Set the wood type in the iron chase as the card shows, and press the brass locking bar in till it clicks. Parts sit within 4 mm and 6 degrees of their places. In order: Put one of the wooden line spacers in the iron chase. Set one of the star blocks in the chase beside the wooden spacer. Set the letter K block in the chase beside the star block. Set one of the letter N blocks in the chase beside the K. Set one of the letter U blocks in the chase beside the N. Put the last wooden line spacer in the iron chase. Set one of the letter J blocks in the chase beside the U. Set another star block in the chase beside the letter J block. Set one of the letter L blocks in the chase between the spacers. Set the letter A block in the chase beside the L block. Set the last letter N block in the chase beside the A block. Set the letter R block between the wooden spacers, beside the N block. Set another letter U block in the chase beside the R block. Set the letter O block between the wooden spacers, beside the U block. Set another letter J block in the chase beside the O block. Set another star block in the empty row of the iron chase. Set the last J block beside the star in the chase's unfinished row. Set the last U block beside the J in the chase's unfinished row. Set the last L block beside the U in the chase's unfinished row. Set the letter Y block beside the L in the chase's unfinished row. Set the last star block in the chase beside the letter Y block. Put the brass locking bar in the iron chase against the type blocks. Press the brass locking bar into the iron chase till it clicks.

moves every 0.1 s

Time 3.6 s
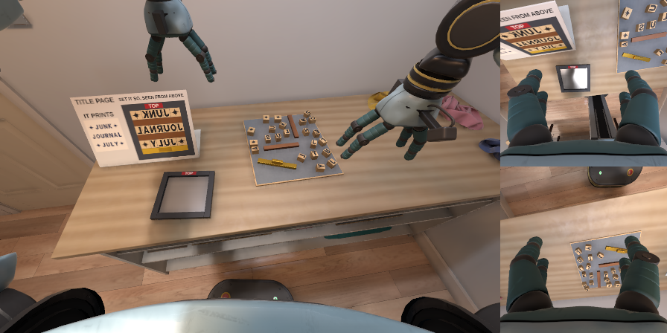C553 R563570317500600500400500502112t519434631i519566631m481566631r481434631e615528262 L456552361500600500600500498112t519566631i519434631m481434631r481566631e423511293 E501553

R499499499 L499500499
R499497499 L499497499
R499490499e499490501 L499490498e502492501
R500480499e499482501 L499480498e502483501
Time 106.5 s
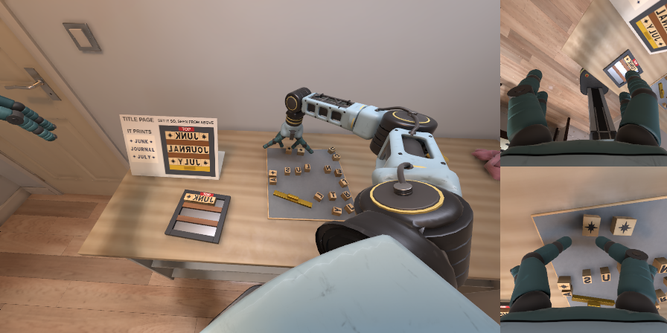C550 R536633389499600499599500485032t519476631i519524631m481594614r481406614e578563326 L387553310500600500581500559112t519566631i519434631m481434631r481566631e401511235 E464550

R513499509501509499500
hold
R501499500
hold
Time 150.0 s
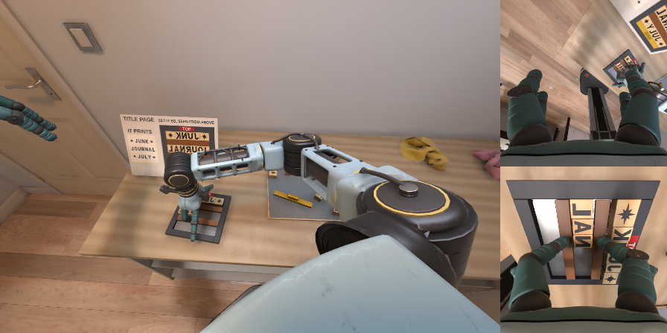C550 R453640320500600500515500599038t519472631i519526631m481594614r481406614e529581330 L387553310500600500581500559112t519566631i519434631m481434631r481566631e401511235 E464550

Ri500498500
hold
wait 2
R501490499
R503482500
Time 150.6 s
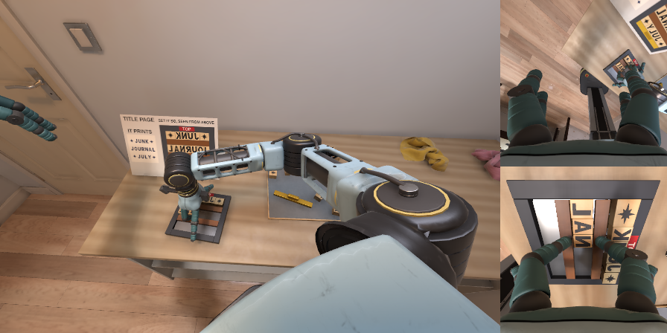C550 R453639320500600500515500599032t519476631i519524631m481594614r481406614e529581330 L387553309500600500581500559112t519566631i519434631m481434631r481566631e401511235 E464550

R518478502500498500500
R535481504500496500500
R551488506500494500500e548488509
R561494508500493500500
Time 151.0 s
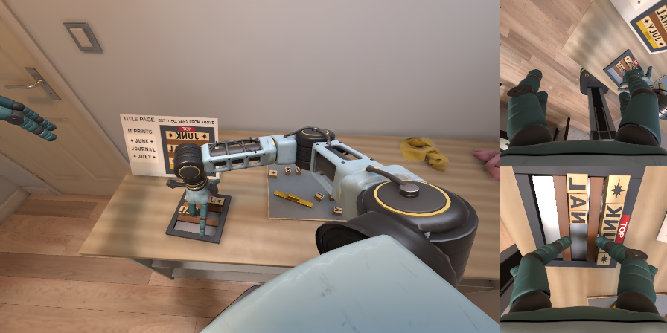C550 R460633321499600500513500599032t519476631i519524631m481594614r481406614e539578332 L387553309500600500581500559112t519566631i519434631m481434631r481566631e402511235 E464550

R566498508500492499500
R567500508500492499500
R567501508499492499500
R567500508499492499500
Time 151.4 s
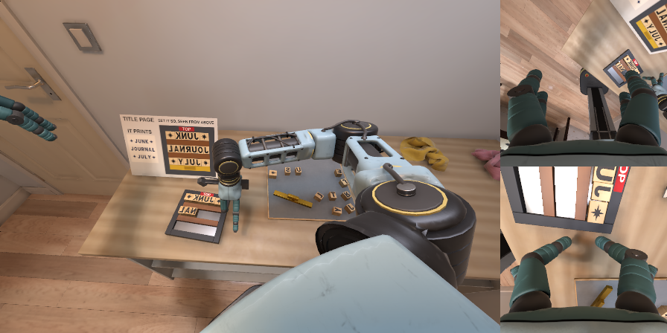C550 R485632325499600501502500600032t519476631i519524631m481594614r481406614e561572331 L387553310500600500581500559112t519566631i519434631m481434631r481566631e401511235 E464550

R568500508499492499500
R568500508500492499500
R567500508500492499500
R567500508500492499500
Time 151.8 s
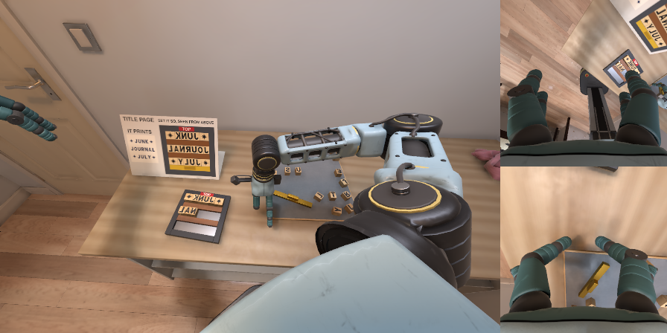C550 R505632328499600500494500600032t519476631i519524631m481594614r481406614e583562323 L387553310500600500581500559112t519566631i519434631m481434631r481566631e401512235 E464550

R567500508500492499500
R567500508500492499500
R566500508500492499500
R566499508500492499500e524464458
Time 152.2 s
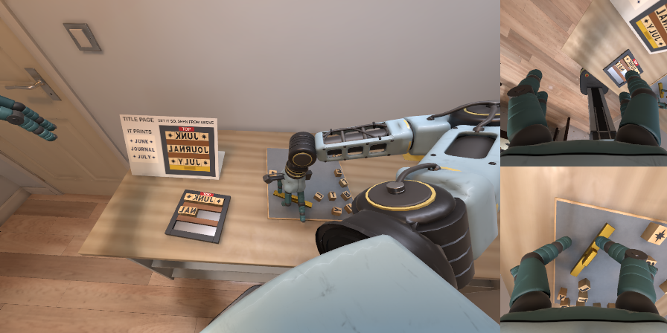C550 R528633331499600500484500599032t519476631i519524631m481594614r481406614e597546309 L387553310500600500581500559112t519566631i519434631m481434631r481566631e401512235 E464550

R566499508500492499500
R566499508500492499500
R566500508500492499500
R566500508500492499500
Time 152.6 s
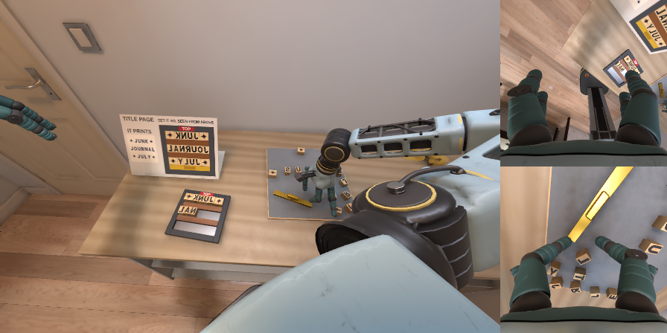C550 R553633335500600500473500596032t519476631i519524631m481594614r481406614e603534295 L386553310500600500581500559112t519566631i519434631m481434631r481566631e401512236 E464550

R566500508500492500500
R565499508500492500500e503487477
R561499507500493499500e504493480
R554499506500494499500
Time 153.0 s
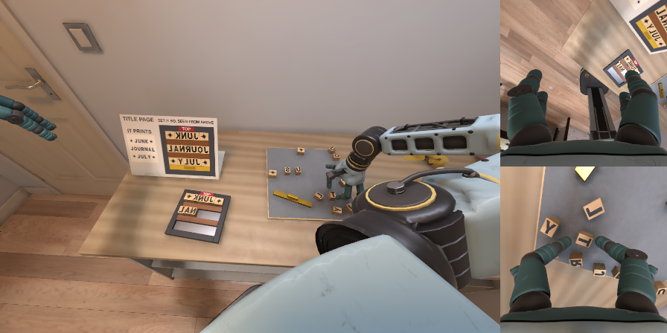C550 R576633338499600500464500593032t519476631i519524631m481594614r481406614e604529286 L386553310500600500581500559112t519566631i519434631m481434631r481566631e401512236 E464550

R542500504500495499500
R530500503501496499500
R517499501
hold
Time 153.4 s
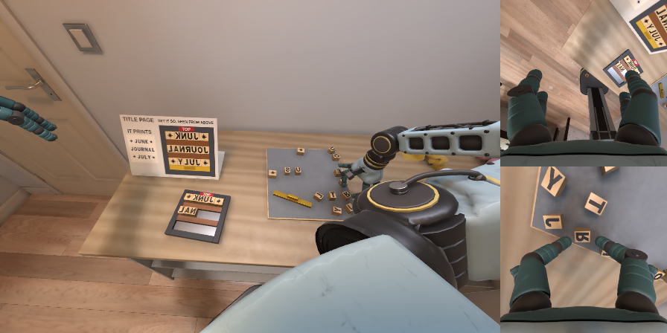C550 R587633339500600500460500592032t519476631i519524631m481594614r481406614e605529283 L386553310500600500581500559112t519566631i519434631m481434631r481566631e401512236 E464550

hold
R500499499500500500500
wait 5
R499499498
hold
hold
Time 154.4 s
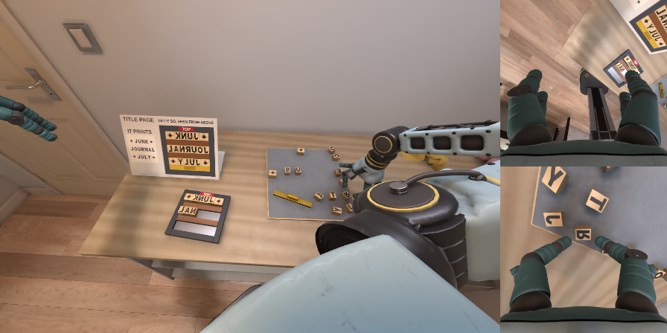C550 R588633339500600500460500591032t519476631i519524631m481594614r481406614e605529283 L386553310500600500581500559112t519566631i519434631m481434631r481566631e401512236 E464550

R499499499
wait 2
R500507499
R500515498
R500519498
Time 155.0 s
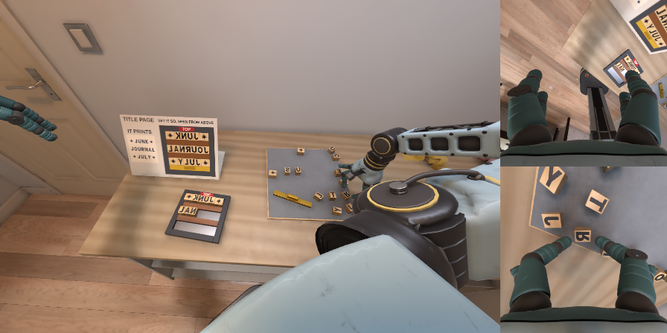C550 R588635339500600500460500591032t519476631i519524631m481594614r481406614e605530284 L386553310500600500581500559112t519566631i519434631m481434631r481566631e401512236 E464550

R500517498
R500510499
hold
hold
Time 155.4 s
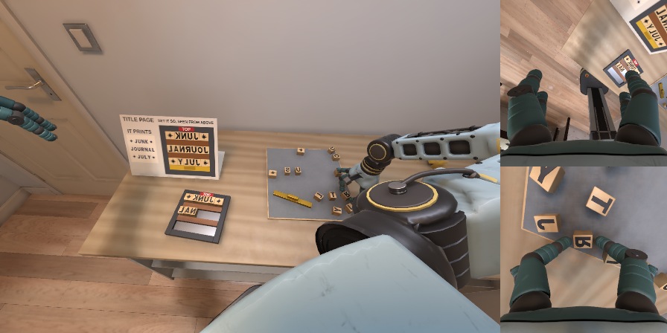C550 R588640339500600500460500591032t519476631i519524631m481594614r481406614e605531287 L386553310500600500581500559112t519566631i519434631m481434631r481566631e401512235 E464550

hold
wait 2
Rt500506500i500494500
hold
hold
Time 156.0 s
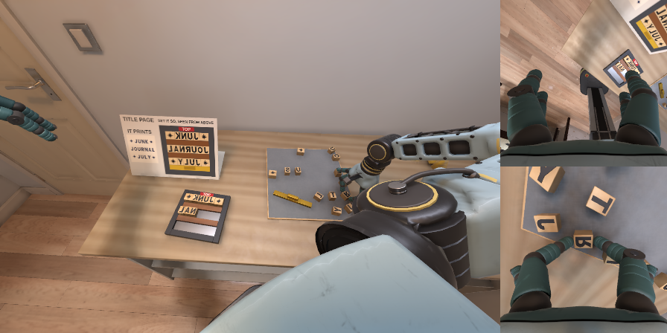C550 R588640339500600500460500591025t519480631i519520631m481594614r481406614e605531287 L386553310500600500581500559112t519566631i519434631m481434631r481566631e401512236 E464550

hold
Rt500503500i500496499
Rt500505499i500494498
Rt500506499i500492497
Ri500491497
Rt500506498i500490497
